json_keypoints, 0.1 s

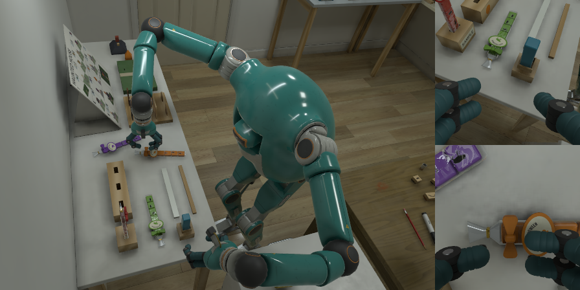R 464 -207 40, -1 0 -100, -91 40 1, 28, tips 0 -23 130, 12 21 130, -12 22 131. L 504 300 172, 9 -70 -71, -99 -13 0, 47, tips 0 33 145, 12 -32 147, -12 -32 146. Base. Camera 759 628 1040, -42 -53 -74, -85 51 11
{"right": {"points": [465.1, -206.8, 159.8, 486.1, -216.8, 39.6, 442.5, -197.5, 39.9], "thumb": [0.0, -23.1, 129.8], "index": [11.5, 21.5, 130.3], "middle": [-11.5, 21.8, 130.7]}, "left": {"points": [493.4, 383.5, 256.9, 470.8, 295.2, 172.0, 537.7, 304.1, 171.7], "thumb": [0.0, 32.7, 145.3], "index": [11.5, -32.0, 146.7], "middle": [-11.5, -31.6, 146.2]}, "base": [0.0, 0.0, 0.000]}

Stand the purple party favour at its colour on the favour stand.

{"right": {"points": [485.9, -221.3, 164.7, 513.2, -226.6, 44.6, 457.1, -217.3, 44.9], "thumb": [0.0, -27.7, 130.6], "index": [11.5, 26.3, 130.2], "middle": [-11.5, 26.6, 130.6]}, "left": {"points": [493.3, 383.5, 256.9, 470.8, 295.2, 171.9, 537.7, 304.1, 171.6], "thumb": [0.0, 33.4, 145.1], "index": [11.5, -31.7, 146.6], "middle": [-11.5, -31.7, 146.1]}}
